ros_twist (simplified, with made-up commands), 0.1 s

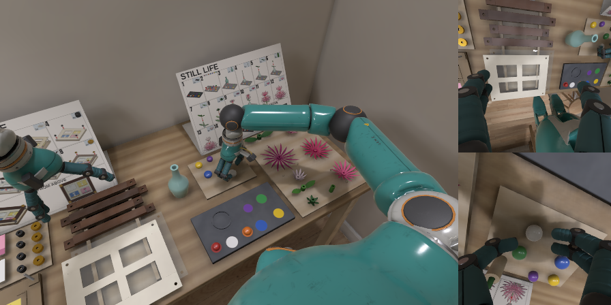R 535 -137 32, 1 0 -100, -46 89 0, 44, tips 0 -31 129, 12 30 131, -12 30 131. L 479 273 266, 2 -24 -97, 0 -97 24, 126, tips 0 75 145, 12 -74 147, -12 -74 147. Base. Camera 46 133 750, 59 -31 -75, -48 -88 -1

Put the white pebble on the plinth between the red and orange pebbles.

right_twist: {linear: {x: -0.002, y: 0.001, z: -0.062}, angular: {x: 0.00, y: 0.00, z: 0.00}}
right_gripper: {position: 0.032}
right_thumb: {thumb_x: 0.000, thumb_y: 0.000, thumb_z: 0.000}
right_index: {index_x: 0.000, index_y: 0.000, index_z: 0.000}
right_middle: {middle_x: 0.000, middle_y: 0.000, middle_z: 0.000}
left_twist: {linear: {x: 0.000, y: 0.000, z: 0.000}, angular: {x: 0.00, y: 0.00, z: 0.00}}
left_gripper: {position: 0.126}
left_thumb: {thumb_x: 0.000, thumb_y: 0.000, thumb_z: 0.000}
left_index: {index_x: 0.000, index_y: 0.000, index_z: 0.000}
left_middle: {middle_x: 0.000, middle_y: 0.000, middle_z: 0.000}
cmd_vel: {linear: {x: 0.000, y: 0.000}, angular: {z: 0.00}}
